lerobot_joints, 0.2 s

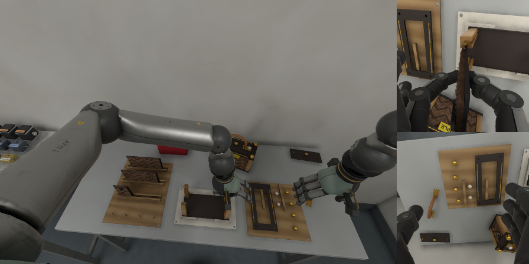R joints 117 69 -130 127 -72 -2 55, 393 -347 269, 1 1 -100, 0 100 1, 108, tips 0 -64 145, 23 62 147, 0 62 147, -23 62 147. L joints 76 9 -102 95 -65 -15 83, 423 -81 156, 1 -20 -98, 0 98 -20, 1, tips 0 10 144, 23 -78 145, 0 -9 146, -23 -79 145. Torso joints 928. Base. Camera 133 6 828, 66 6 -75, 9 -100 0
{"right_j1.pos": 117.0, "right_j2.pos": 68.8, "right_j3.pos": -130.4, "right_j4.pos": 127.5, "right_j5.pos": -71.9, "right_j6.pos": -1.7, "right_j7.pos": 55.1, "right_grip.pos": 85, "right_thumb_x.pos": 0.0, "right_thumb_y.pos": -63.7, "right_thumb_z.pos": 144.7, "right_index_x.pos": 23.0, "right_index_y.pos": 61.7, "right_index_z.pos": 146.6, "right_middle_x.pos": 0.0, "right_middle_y.pos": 61.7, "right_middle_z.pos": 146.6, "right_ring_x.pos": -23.0, "right_ring_y.pos": 61.7, "right_ring_z.pos": 146.6, "left_j1.pos": 75.5, "left_j2.pos": 8.7, "left_j3.pos": -101.6, "left_j4.pos": 95.5, "left_j5.pos": -65.3, "left_j6.pos": -15.3, "left_j7.pos": 83.4, "left_grip.pos": 1, "left_thumb_x.pos": 0.0, "left_thumb_y.pos": 9.9, "left_thumb_z.pos": 143.5, "left_index_x.pos": 23.0, "left_index_y.pos": -77.5, "left_index_z.pos": 144.6, "left_middle_x.pos": 0.0, "left_middle_y.pos": -8.5, "left_middle_z.pos": 145.8, "left_ring_x.pos": -23.0, "left_ring_y.pos": -79.1, "left_ring_z.pos": 144.8, "t1.pos": 928.2, "forward.pos": 0.0, "left.pos": 0.0, "turn_left.pos": 0.0}

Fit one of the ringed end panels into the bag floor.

{"right_j1.pos": 117.0, "right_j2.pos": 68.8, "right_j3.pos": -130.4, "right_j4.pos": 127.5, "right_j5.pos": -71.9, "right_j6.pos": -1.7, "right_j7.pos": 55.1, "right_grip.pos": 86, "right_thumb_x.pos": 0.0, "right_thumb_y.pos": -63.8, "right_thumb_z.pos": 144.6, "right_index_x.pos": 23.0, "right_index_y.pos": 62.1, "right_index_z.pos": 146.5, "right_middle_x.pos": 0.0, "right_middle_y.pos": 62.1, "right_middle_z.pos": 146.5, "right_ring_x.pos": -23.0, "right_ring_y.pos": 62.1, "right_ring_z.pos": 146.5, "left_j1.pos": 76.4, "left_j2.pos": 3.6, "left_j3.pos": -102.3, "left_j4.pos": 91.2, "left_j5.pos": -69.6, "left_j6.pos": -14.2, "left_j7.pos": 85.8, "left_grip.pos": 0, "left_thumb_x.pos": 0.0, "left_thumb_y.pos": -15.0, "left_thumb_z.pos": 128.9, "left_index_x.pos": 23.0, "left_index_y.pos": -78.2, "left_index_z.pos": 144.8, "left_middle_x.pos": 0.0, "left_middle_y.pos": 29.9, "left_middle_z.pos": 118.7, "left_ring_x.pos": -23.0, "left_ring_y.pos": -78.8, "left_ring_z.pos": 145.0, "t1.pos": 928.1, "forward.pos": 0.1, "left.pos": 0.2, "turn_left.pos": 0.0}
